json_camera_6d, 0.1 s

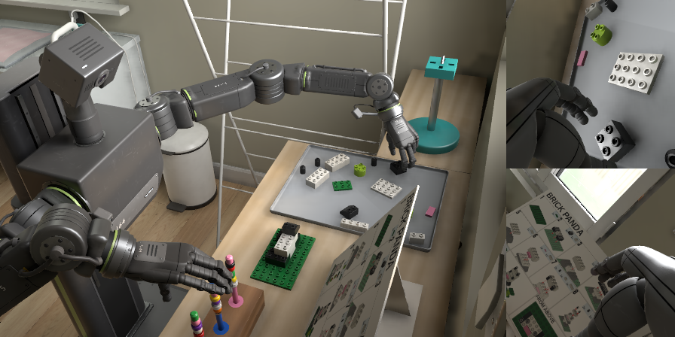R -83 172 718, 41 71 57, 91 -34 -23, 81, tips 13 -10 103, 18 89 104, 3 90 105, -11 90 102, -24 88 86. L 388 -26 1304, 23 69 68, -36 -59 72, 50, tips 12 -8 105, 20 -71 105, 5 -71 106, -8 -33 55, -18 -33 50. Base. Camera 854, -8 -79 -61
{"right": {"position": [-0.083, 0.172, 0.718], "rotation": [-0.027, -0.612, 0.791, 0.910, -0.342, -0.234], "gripper": 0.081, "thumb": [0.013, -0.010, 0.103], "index": [0.018, 0.089, 0.104], "middle": [0.003, 0.090, 0.105], "ring": [-0.011, 0.090, 0.102], "little": [-0.024, 0.088, 0.086]}, "left": {"position": [0.388, -0.026, 1.304], "rotation": [-0.905, 0.412, -0.107, -0.355, -0.592, 0.724], "gripper": 0.050, "thumb": [0.012, -0.008, 0.105], "index": [0.020, -0.071, 0.105], "middle": [0.005, -0.071, 0.106], "ring": [-0.008, -0.033, 0.055], "little": [-0.018, -0.033, 0.050]}, "base": [0.000, 0.000, 0.000]}

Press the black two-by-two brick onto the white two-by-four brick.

{"right": {"position": [-0.083, 0.172, 0.718], "rotation": [-0.027, -0.613, 0.790, 0.910, -0.342, -0.235], "gripper": 0.081, "thumb": [0.013, -0.010, 0.103], "index": [0.018, 0.089, 0.104], "middle": [0.003, 0.090, 0.105], "ring": [-0.011, 0.090, 0.102], "little": [-0.024, 0.088, 0.086]}, "left": {"position": [0.388, -0.023, 1.305], "rotation": [-0.904, 0.415, -0.101, -0.354, -0.595, 0.721], "gripper": 0.050, "thumb": [0.012, -0.008, 0.105], "index": [0.020, -0.071, 0.105], "middle": [0.005, -0.071, 0.106], "ring": [-0.008, -0.033, 0.055], "little": [-0.018, -0.033, 0.050]}, "base": [0.000, 0.000, 0.000]}
